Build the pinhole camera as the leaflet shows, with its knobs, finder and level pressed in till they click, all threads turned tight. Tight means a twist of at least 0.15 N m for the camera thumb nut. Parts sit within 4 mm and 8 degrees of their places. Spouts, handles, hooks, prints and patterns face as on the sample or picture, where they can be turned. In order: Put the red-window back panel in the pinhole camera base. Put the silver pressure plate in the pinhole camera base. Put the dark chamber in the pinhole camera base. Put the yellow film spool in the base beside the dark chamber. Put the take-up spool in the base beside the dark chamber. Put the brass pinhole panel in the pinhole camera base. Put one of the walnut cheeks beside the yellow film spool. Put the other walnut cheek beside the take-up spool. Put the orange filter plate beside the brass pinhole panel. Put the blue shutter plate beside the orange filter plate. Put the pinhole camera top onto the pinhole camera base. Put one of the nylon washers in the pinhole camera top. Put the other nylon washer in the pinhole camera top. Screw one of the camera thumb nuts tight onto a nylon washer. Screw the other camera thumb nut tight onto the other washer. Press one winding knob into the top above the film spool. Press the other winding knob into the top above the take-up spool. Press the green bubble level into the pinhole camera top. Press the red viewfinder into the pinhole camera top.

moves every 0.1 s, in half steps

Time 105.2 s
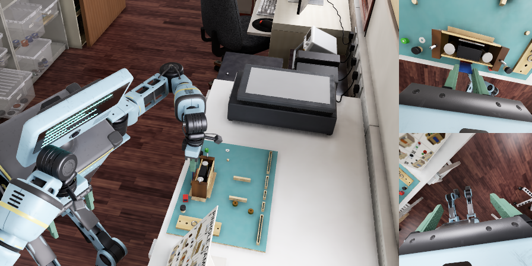C540 R422735435500600500438500421110e385716378 L503791545498600501478500402030e480738618

L500500500500498502500
L500502500
L500506500500498502500
L500508500
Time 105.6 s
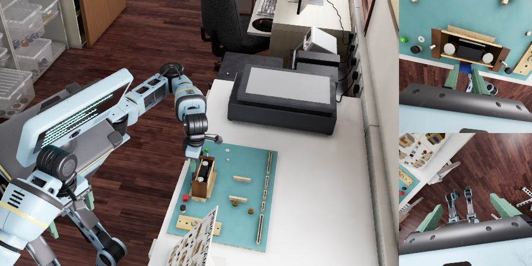C540 R422735435500600500438500421110e385716378 L503792545497600501480500402030e480738618

L500508500
L500508500
L500508500
L500508500
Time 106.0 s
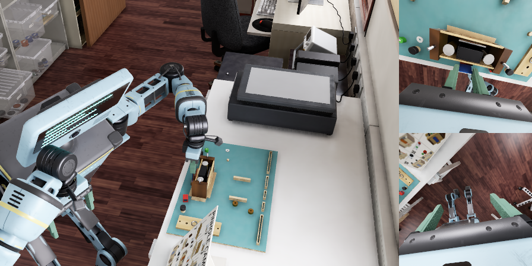C540 R422735435500600500438500421110e385716378 L503794545497600501480500402030e480738618

L500510500
L500510500
L500506500
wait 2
L500502500500500500510
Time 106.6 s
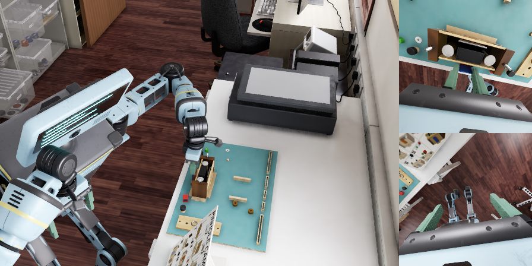C540 R422735435500600500438500421110e385716378 L503795545497600501480500402030e480738618

L500502500500500500507
hold
hold
L500490500
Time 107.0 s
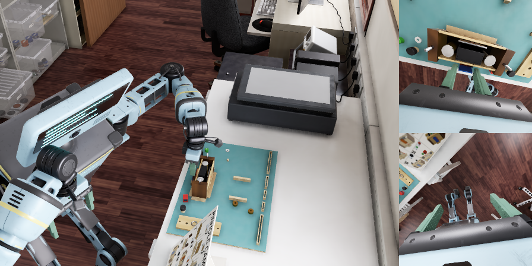C540 R422735435500600500438500421110e385716378 L503796545497600501480500402037e480738618

L500470500
L500454494500490500500
L501450484500474500500
L503456474500458500535
